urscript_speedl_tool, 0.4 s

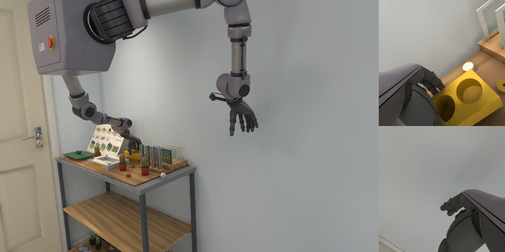R 203 173 995, 0 100 0, 65 0 76, 96, tips 15 -12 123, 26 105 124, 5 106 125, -16 106 122, -40 102 103. L -380 390 1578, 0 100 0, -65 0 -76, 67, tips 15 -6 124, 24 -87 126, 5 -88 125, -14 -88 122, -36 -83 110. Base. Camera 453, -1 14 99, 100 4 0

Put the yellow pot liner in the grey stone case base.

speedl(in_tool([0.000, 0.000, 0.000, 0.00, 0.00, 0.00]), a=5) # right
rq_move(0) # right
set_thumb([0.000, 0.000, 0.000]) # right
set_index([0.000, 0.000, 0.000]) # right
set_middle([0.000, 0.000, 0.000]) # right
set_ring([0.000, 0.000, 0.000]) # right
set_little([0.000, 0.000, 0.000]) # right
speedl(in_tool([0.000, 0.000, -0.018, 0.00, 0.00, 0.00]), a=5) # left
rq_move(123) # left
set_thumb([0.002, -0.020, -0.004]) # left
set_index([0.000, 0.013, -0.003]) # left
set_middle([0.000, 0.008, -0.002]) # left
set_ring([0.000, 0.003, 0.000]) # left
set_little([0.000, 0.000, 0.000]) # left
set_base([0.000, 0.000, 0.000])
